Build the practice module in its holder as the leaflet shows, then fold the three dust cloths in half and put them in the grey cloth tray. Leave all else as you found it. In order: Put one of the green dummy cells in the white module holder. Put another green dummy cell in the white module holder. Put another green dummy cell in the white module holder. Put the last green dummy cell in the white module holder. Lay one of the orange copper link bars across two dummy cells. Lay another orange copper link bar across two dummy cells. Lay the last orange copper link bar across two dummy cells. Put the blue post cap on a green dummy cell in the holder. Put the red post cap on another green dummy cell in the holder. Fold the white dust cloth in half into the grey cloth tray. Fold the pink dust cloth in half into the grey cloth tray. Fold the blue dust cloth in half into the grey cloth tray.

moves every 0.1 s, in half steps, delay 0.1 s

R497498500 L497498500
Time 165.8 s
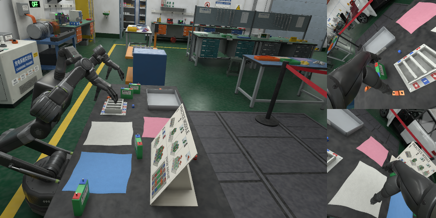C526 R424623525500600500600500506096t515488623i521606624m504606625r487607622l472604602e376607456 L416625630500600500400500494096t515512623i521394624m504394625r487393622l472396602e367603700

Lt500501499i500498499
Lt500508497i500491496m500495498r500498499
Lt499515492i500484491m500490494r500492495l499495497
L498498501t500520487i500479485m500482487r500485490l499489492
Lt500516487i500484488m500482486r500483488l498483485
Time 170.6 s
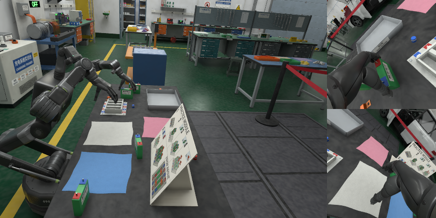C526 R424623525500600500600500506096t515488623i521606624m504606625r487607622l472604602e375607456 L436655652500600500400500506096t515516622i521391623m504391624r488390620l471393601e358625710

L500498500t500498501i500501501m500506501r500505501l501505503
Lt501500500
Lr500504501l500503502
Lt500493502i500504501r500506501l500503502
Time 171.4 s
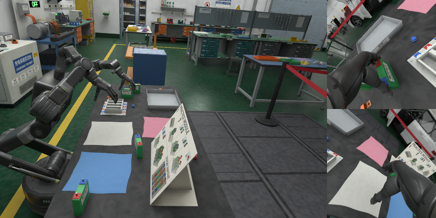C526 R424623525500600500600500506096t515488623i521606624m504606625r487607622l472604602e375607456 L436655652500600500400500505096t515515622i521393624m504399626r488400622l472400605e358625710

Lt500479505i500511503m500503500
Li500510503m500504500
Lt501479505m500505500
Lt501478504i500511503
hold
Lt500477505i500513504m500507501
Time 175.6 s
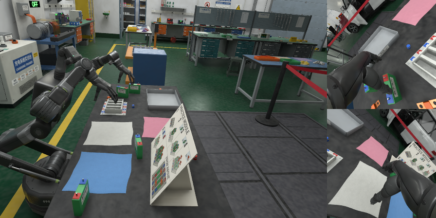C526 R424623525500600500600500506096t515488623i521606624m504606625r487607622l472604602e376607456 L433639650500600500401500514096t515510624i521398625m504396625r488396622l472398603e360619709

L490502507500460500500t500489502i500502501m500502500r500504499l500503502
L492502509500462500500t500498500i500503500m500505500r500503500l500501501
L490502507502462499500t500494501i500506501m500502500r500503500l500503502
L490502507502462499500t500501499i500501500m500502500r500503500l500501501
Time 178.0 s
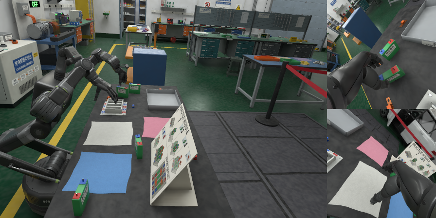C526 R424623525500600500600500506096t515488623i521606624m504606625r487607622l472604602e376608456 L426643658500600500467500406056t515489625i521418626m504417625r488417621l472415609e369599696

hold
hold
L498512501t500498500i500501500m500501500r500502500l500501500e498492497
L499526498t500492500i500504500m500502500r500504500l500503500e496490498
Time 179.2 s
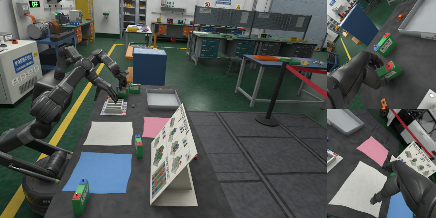C526 R424623525500600500600500506096t515488623i521606624m504606625r487607622l472604602e376607456 L426654658500600500466500406046t515483624i521423626m504423625r487422621l472420609e369600697

L500498500t500496500i500507499m500505500r500505500l500505500
hold
Lt500496500m500505500r500505500l500505500
Lt500496500m500503500r500503500l500504500
Lt500493499i500503500
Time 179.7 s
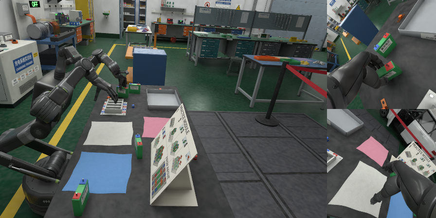C526 R424623525500600500600500506096t515488623i521606624m504606625r487607622l472604602e376607456 L426654658500600500466500406036t515480624i521429625m504427625r487427622l472425609e370600697

Lt500499500i501500500
Lt500496500i500502500m500502500
Lt500502500i500499500m500501500
Lt500497500i500505500m500505500r500505500l501505500
Lt500497500i500509500r500510500
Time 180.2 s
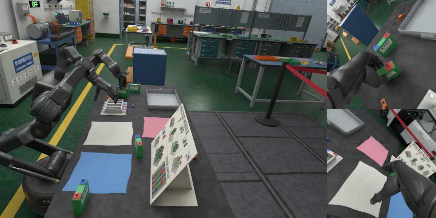C526 R424623525500600500600500506096t515488623i521606624m504606625r487607622l472604602e376607456 L426654658500600500466500406029t515475624i521431625m504430625r487429622l472427609e370600697

Lt500492500i500504500m500505500r500505500l500505500
Lt500502500i500498500m500505500r500505500l500505500
Lm500502500r501500500l500505500
Lt501488497i500510498m500503499r501503499l500505500
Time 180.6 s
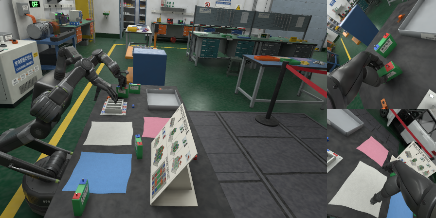C526 R424623525500600500600500506096t515488623i521606624m504606625r487607622l472604602e376607456 L426654658500600500466500406025t515474625i521434626m504435626r487435622l472434609e370600697

Lt502472491i499517495m500505497r500503499
Lt504464486i499520493m501508496r500505498
hold
Lt503467486m501509496r501505498l500501500
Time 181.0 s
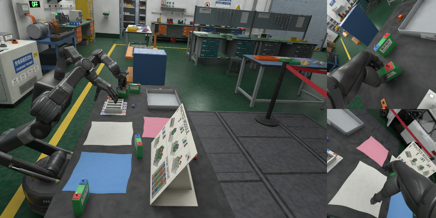C526 R424623525500600500600500506096t515488623i521606624m504606625r487607622l472604602e376607456 L426654658500600500466500406021t515472624i521436625m504436625r487436622l472438609e370600697

hold
hold
L498488501i499520493l501502499
L498478501
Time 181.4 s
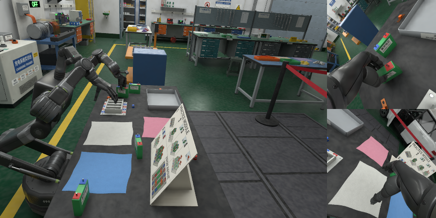C526 R424623525500600500600500506096t515488623i521606624m504606625r487607622l472604602e376607456 L426654658500600500466500406021t516472624i521436625m504436625r488436621l472439609e370600697

L497464500
L497456500
L497450500
L500450500t501468487l499499500
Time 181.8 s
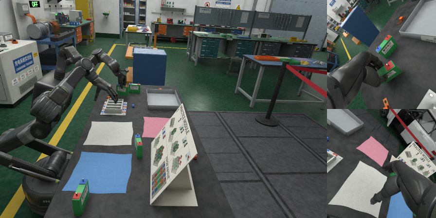C526 R424623525500600500600500506096t515488623i521606624m504606625r487607622l472604602e376607456 L426649658500600500466500406021t517471624i520435626m504436625r488437621l473440608e369599697

L499454498
L497462500e494482492
L497468500
L497476500
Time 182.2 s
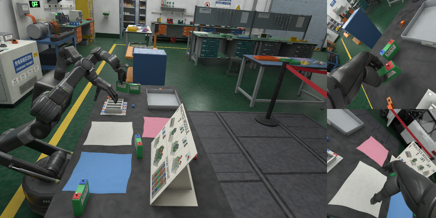C526 R424623525500600500600500506096t515488623i521606624m504606625r487607622l472604602e376607456 L426641658500600500466500406021t517471624i520435626m504436625r488437621l472439609e368596696

hold
hold
hold
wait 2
L498496497500508500500t500468487i500521492m500509497r500503499l501501500
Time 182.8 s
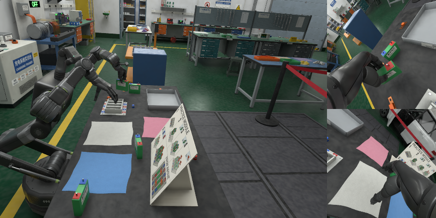C526 R424623525500600500600500506096t515488623i521606624m504606625r487607622l472604602e376607456 L426638658500600500466500406021t517471624i520435626m504436625r488437621l472439609e367594695

L495494491500518500500
L495494484500528500500
L494494479500536500500
L494494479500540500500
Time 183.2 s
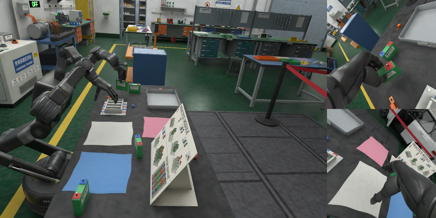C526 R424623525500600500600500506096t515488623i521606624m504606625r487607622l472604602e376607456 L426638657500600500457500410021t516471624i520435625m504436625r488437621l473440609e366595696

L494494479499542498500
L494494479499542498500e484510515
L493494478500542500500e483506513
L493492478500542500500
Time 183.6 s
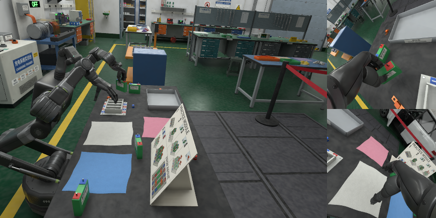C526 R424623525500600500600500506096t515488623i521606624m504606625r487607622l472604602e376607456 L425638653500600500434500424021t516471624i520435625m504436625r488437621l473440609e363597699

L493494478500540500500
L494494479500540500500
L494494479500542500500
L493494478500542500500
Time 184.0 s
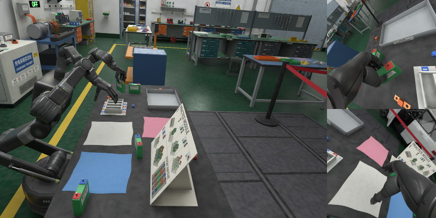C526 R424623525500600500600500506096t515488623i521606624m504606625r487607622l472604602e376607456 L424637648500600500417500445021t516471624i520435625m504436625r488437621l473440609e361599701

L493494478499542498500t499468487l499500500e497530515
L493496478499540498500
L494496479499540498500
L493496478500540500500
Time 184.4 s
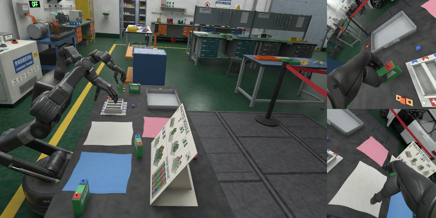C526 R424623525500600500600500506096t515488623i521606624m504606625r487607622l472604602e376607456 L423637644500600500405500470021t515471624i520435625m504436625r488436621l472439609e359604704

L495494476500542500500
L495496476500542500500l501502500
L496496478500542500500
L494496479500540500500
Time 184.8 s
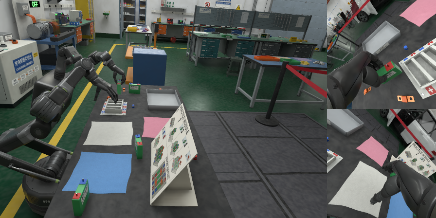C526 R424623525500600500600500506096t515488623i521606624m504606625r487607622l472604602e376607456 L422637640500600500400500497021t515471624i520435625m504436625r487436621l472439609e358607706

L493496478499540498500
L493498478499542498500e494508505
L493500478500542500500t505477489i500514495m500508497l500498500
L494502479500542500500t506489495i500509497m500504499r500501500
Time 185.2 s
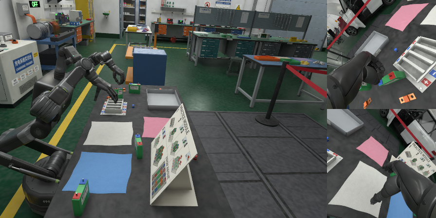C526 R424623525500600500600500506096t515488623i521606624m504606625r487607622l472604602e376607456 L422637636501600500403501524000t512452618i520447622m504443623r488439620l473441609e358610707

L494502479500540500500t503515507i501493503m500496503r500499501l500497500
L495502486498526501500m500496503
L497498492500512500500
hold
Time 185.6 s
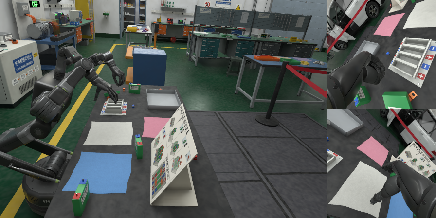C526 R424623525500600500600500506096t515488623i521606624m504606625r487607622l472604602e376607456 L421637632501600500412500547005t515461623i521442624m504441625r488439621l473438609e358611707

L497498500500500500500
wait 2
Lt500501500i500499501
Lt500507502i500491503m500504497r500502499
Lt499522503i498476503m501515481r501514490l502507497
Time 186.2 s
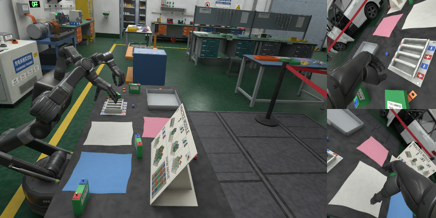C526 R424623525500600500600500506096t515488623i521606624m504606625r487607622l472604602e376607456 L421638632500600500412500548012t515466624i521439625m504440625r488439621l473438609e358611707

Lt500535500i496464499m502518463r502524469l507521483
Lt500537497i495466496m502510459r502518456l507523467
Lt501526496m501500471r501506463l505513459
Li498491497m500498486r500497480l501502471
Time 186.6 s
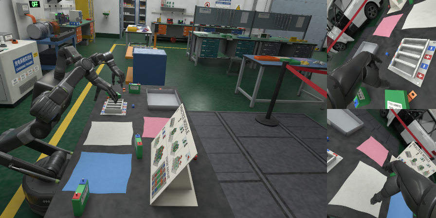C526 R424623525500600500600500506096t515488623i521606624m504606625r487607622l472604602e376607456 L421638632500600500412500548054t515499626i517403626m506458589r490462590l479458591e358611707

Lr500499494l500499487
Ll500500498
Lm500500499r500500498l500500498
Lt500497501i500503501r500500498l500500498
L495498504500508497500t500499501i500501501r500500498l500500498
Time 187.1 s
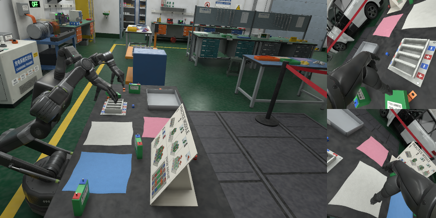C526 R424623525500600500600500506096t515488623i521606624m504606625r487607622l472604602e376607456 L421638632500600500412500548072t516512623i516394623m506456575r490461569l479461563e358611707

L490500507502516496500t499497501i499503501r500500498l500500498
L484500515502526493500
L479502519504532492500t500496501i500504501r500499499
L477502523504536492500t500496501i500507502r500499499
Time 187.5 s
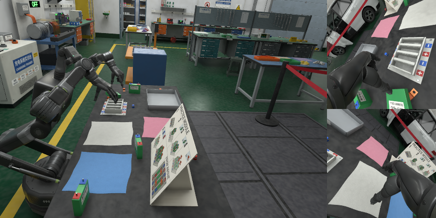C526 R424623525500600500600500506096t515488623i521606624m504606625r487607622l472604602e376607456 L420638633502600501417501556068t515509624i515397625m506456574r490460567l479461560e356613709

L477504523505538491500t500499500i500504501
L477502523505538491500t500498500
L476502521503538490500t500490502i500509502m500500498r500500498l500500499
L476502521504536492500t500499500i500500499m500501500r500501500l501500500
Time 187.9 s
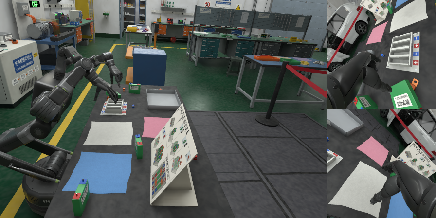C526 R424623525500600500600500506096t515488623i521606624m504606625r487607622l472604602e376607456 L416639638509600503433504574062t515506625i515403626m506456574r490460566l479461560e351619712

L477502523504536492500t500498499i500501499m500500501r500500501l500500501
L477504523505538491500m500500501r500500501l500500501
L477504523504538492500t500498499i500503499
L477502523504538492500t500496500i500504500
